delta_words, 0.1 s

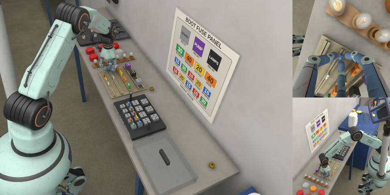R -164 839 1122, 0 100 1, 90 -1 43, 20, tips 0 -18 146, 16 9 146, -16 9 146. Base. Camera 1753, 5 69 72, 100 -7 0

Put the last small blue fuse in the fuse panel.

R right 0 close 9t500505500i496497500m504498500
